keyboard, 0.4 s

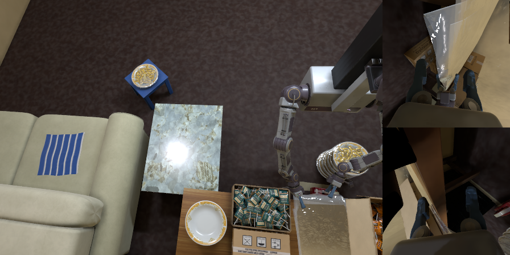R 472 1590 82, 29 50 -82, -16 87 47, 72. L 641 1560 136, -41 50 -76, -24 -86 -44, 72. Base. Camera 1987, -11 93 35, 99 12 0

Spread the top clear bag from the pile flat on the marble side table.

R> d2 w21 x1
